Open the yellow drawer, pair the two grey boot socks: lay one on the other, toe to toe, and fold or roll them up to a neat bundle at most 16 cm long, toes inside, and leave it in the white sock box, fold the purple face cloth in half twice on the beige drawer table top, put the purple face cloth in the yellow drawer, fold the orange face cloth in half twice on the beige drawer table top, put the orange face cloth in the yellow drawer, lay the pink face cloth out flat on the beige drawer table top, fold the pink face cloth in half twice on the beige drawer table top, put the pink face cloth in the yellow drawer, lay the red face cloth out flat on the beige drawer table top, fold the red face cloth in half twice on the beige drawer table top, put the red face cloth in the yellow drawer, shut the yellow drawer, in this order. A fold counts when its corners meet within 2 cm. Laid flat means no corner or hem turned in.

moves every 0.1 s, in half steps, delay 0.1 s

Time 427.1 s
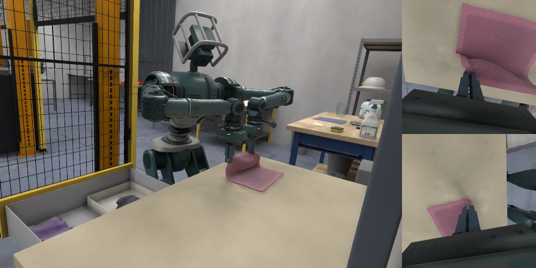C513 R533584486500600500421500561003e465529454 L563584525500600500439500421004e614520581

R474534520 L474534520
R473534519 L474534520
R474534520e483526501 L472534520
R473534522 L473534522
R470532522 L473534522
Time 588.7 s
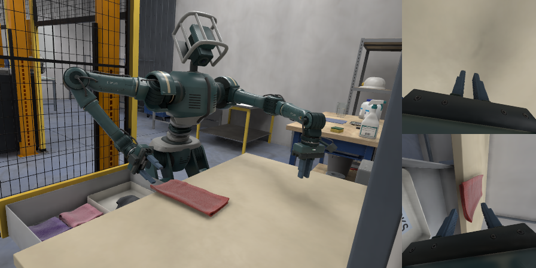C513 R468595468573534441537407492055e384515495 L605587472499600500406500466018e590528546

R498522499516504488500e514512475
R500512500508502494500
hold
hold
hold
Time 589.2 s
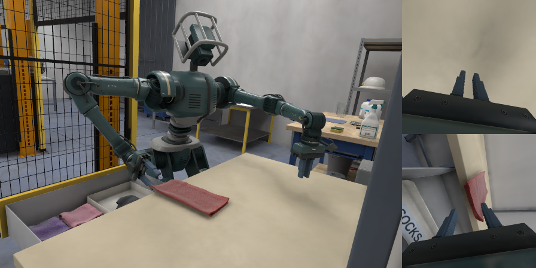C513 R467600468574534442527406479055e387518489 L605587472499600500406500466018e590528546

R500500500
R503502497
R505504494
R508506494
R508506494
R508504494
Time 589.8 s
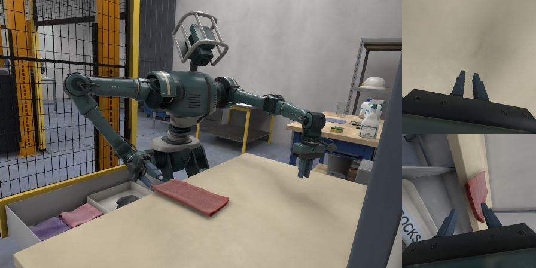C513 R469601467574534443527406479055e388519487 L605587472499600500406500466018e590528546

R508504494
R508506494
R507506492
R507504492
R508504494
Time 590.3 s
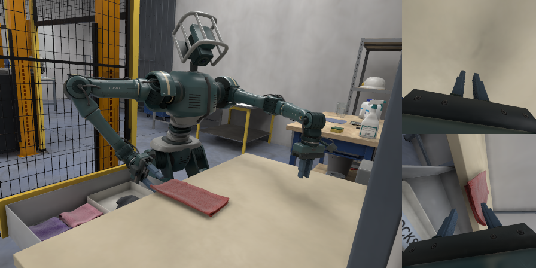C513 R471602465574534442527406479055e389521485 L605587472499600500406500466018e590528546

R509504492e508504488
R509504492e508502488
R508502494e507502492 Le501498498
R508502494
R510502495
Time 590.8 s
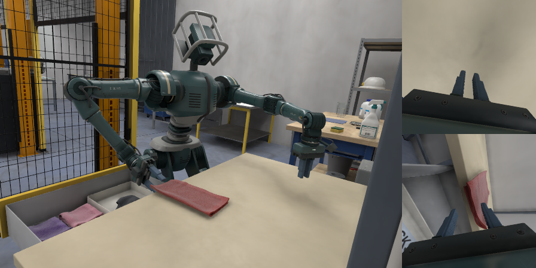C513 R473603463574534442527406479055e391522483 L605587472499600500406500466018e590528546

R511500494
R509502492
R508502491
R508498494
R507494495
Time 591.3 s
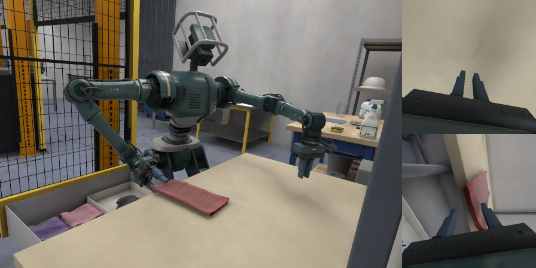C513 R475603461574534442527406479055e392524482 L605587472499600500406500466018e590528546

R503492497
R500490500
R500488500
R500488500
R499488502
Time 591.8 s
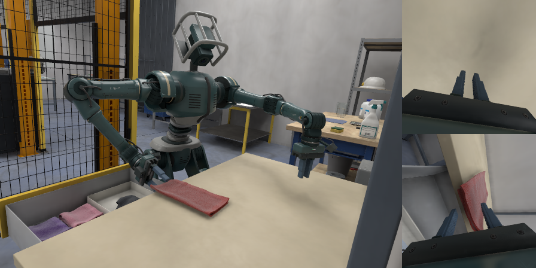C513 R476601461574534442527406479055e391522483 L605587472499600500406500466018e590528546

R497488503
R497488503
R499490502
R497490500
R496490502
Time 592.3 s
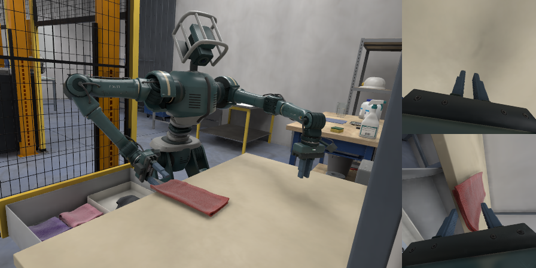C513 R476598461574534443527406479055e389520485 L605587472499600500406500466018e590528546

R497492503
R500496500500498500500
hold
R500500500
R500500500500500500467
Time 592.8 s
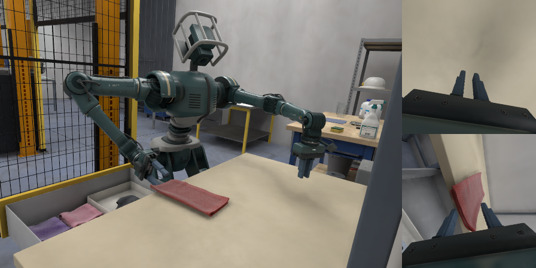C513 R475596461575534443527406479055e388518487 L605587472499600500406500466018e590528546

R500502500
R501504498
R503506500
R503508500499502502500
R503510500
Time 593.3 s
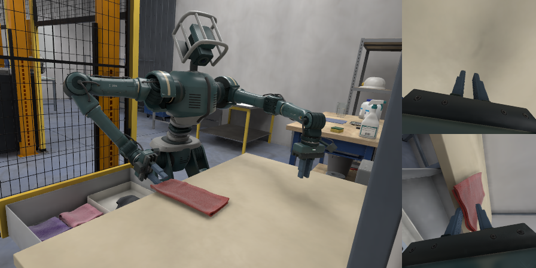C513 R476597461575534443527406479027e389519486 L605587472499600500406500466018e590528546

R504510498
R503508497
R501506498
R501504498
hold
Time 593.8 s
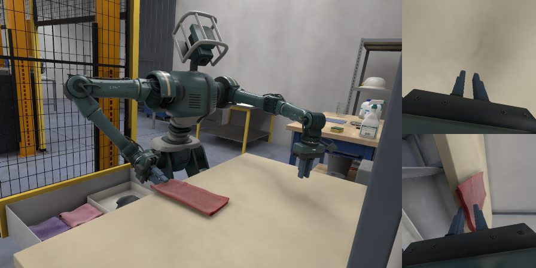C513 R476599461574534442528406480022e390521484 L605587472499600500406500466018e590528546

hold
R500500500500500500478
hold
hold
hold
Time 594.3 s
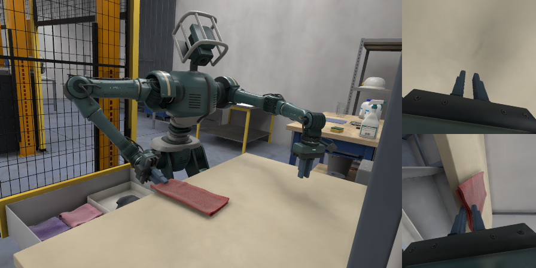C513 R476599461574534442528406480010e390521484 L605587472499600500406500466018e590528546

hold
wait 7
R504492498
R508482494501498498500
R514470491
R516466488502500501500
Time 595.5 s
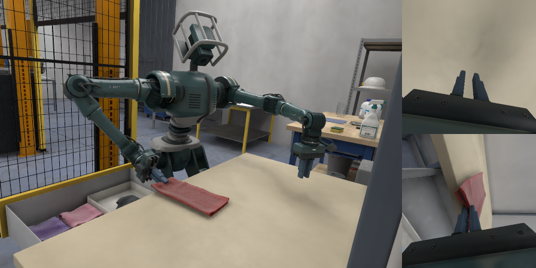C513 R477598460574534443527406479005e390520485 L605587472499600500406500466018e590528546

R520466483503500505500
R524468481506500508500
R524470481509500511500
R523472483509500514500
R523476483512500516500
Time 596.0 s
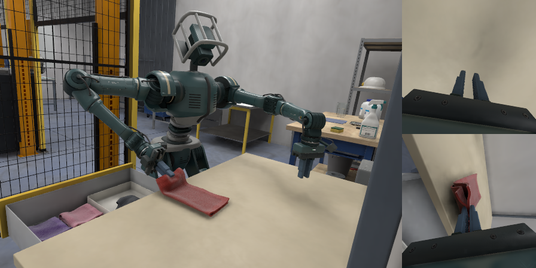C513 R483589456572541444533409475005e387516489 L605587472499600500406500466018e590528546

R520482483515500519500
R520484483517500520500
R519486485516500522500
R520486486516500522500
R520488486517502523500
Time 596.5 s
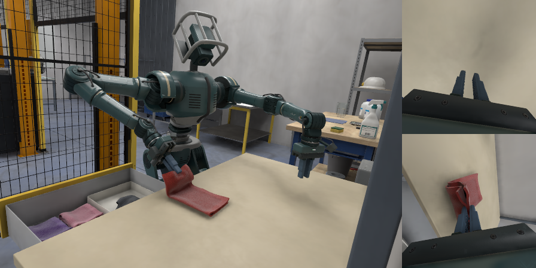C513 R489584451564559451547419464005e389514486 L605587472500600500406500466018e590528546

R520490483519502524500
R522494484522500527500
R522494484523500528500
R522494487523500528500
R522494487522500527500
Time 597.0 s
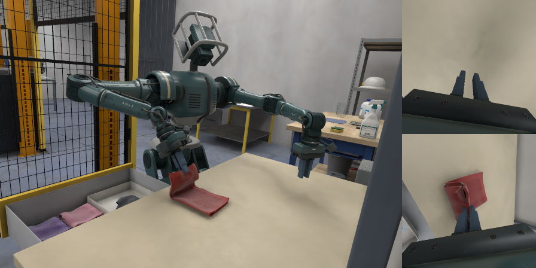C513 R495581446547580463563440451005e396522477 L605587472500600500406500466018e590528546

R520496486522500527500e562566454
R519498485523500528500
R518502486523500528500
R520502486522500527500
R520504486520500528500
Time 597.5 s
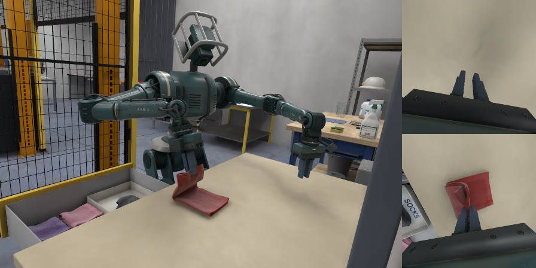C513 R500580443526595481575468442005e413537465 L605587472500600500406500466018e590528546

R519504485520500528500
R519504485520502528500
R519506485520502528500
R523510483520500528500e584500481
R524514481522500527500e582486482
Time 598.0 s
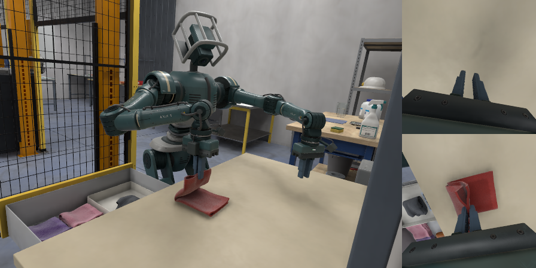C513 R506581438498600503579504439005e439543456 L605587472500600500406500466018e590528546

R524516481522500527500e583476485
R524516481519500527500e586476490
R527518481517500526500e584480499
R524524481516500522500e584482502
R524526481514500518500e578482508
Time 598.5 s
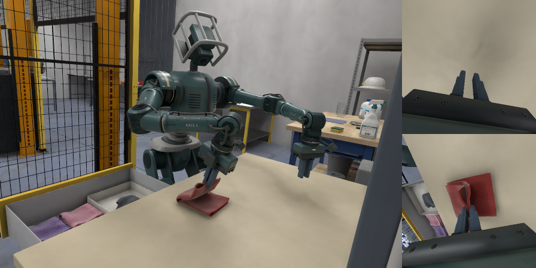C513 R513586433473594521574534443005e462537455 L605587472500600500406500466018e590528546

R523528483512500516500e584484513
R523530483511500515500e589488523
R520532483509500514500
R515528486
R509522492500500503500
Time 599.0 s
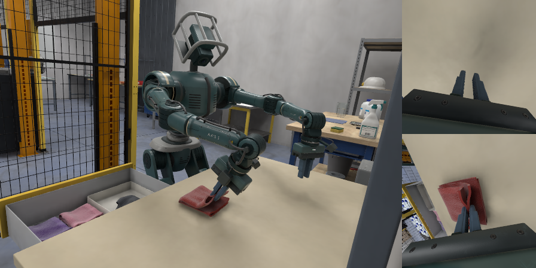C513 R518593429462587531569549447005e482535459 L605587472500600500406500466018e590528546

R504514495
hold
hold
hold
R503500497498500496512
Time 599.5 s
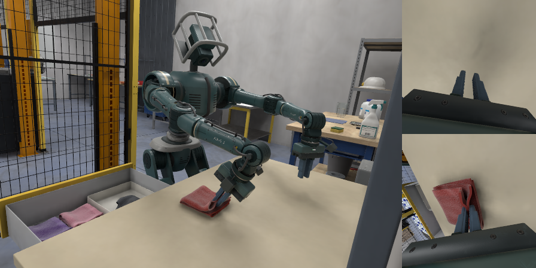C513 R520596428461587531569550447005e488536462 L605587472499600500406500466018e590528546

R507498492494500492500
R509498489489500488500
R516498488486500482500
R518498486485500481500
R518498486486500482500
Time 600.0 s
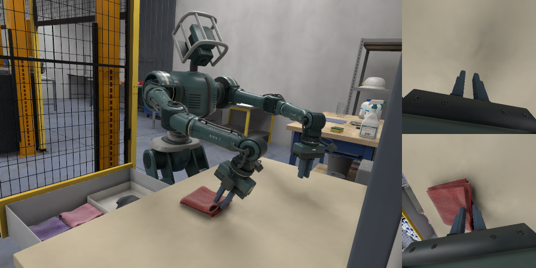C513 R523595425472594521574535443017e479535458 L605587472499600500406500466018e590528546

R518500486489500482500
R516500488488500484500
R514494491489500488500
R508488494494500492500
R504484495495500493500
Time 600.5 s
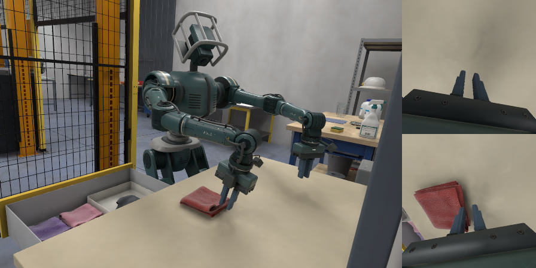C513 R527595423483598513578521440017e473535456 L605587472499600500406500466018e590528546

R503484497497500495500
R504484498497500495500
R501484498497500495500
R501488498
R501490498498500499500
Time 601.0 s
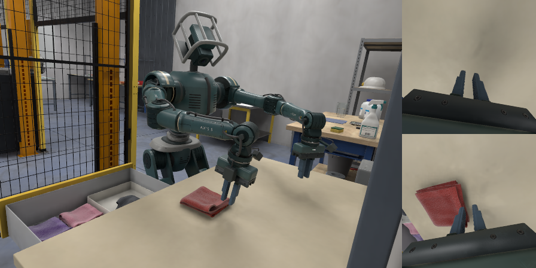C513 R527590422488599509578515440017e470534455 L605587472499600500406500466018e590528546

R503494500498500499500
R500498500
hold
hold
R495500503498500499540
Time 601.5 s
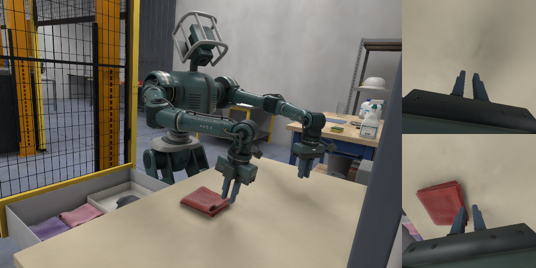C513 R528590422489599508579514440017e469533455 L605587472499600500406500466018e590528546

R489498509498500496540
R481496515497500495540
R476494519497500495540
R473494522497500495540e447492493
R473496522497500495533e447494496
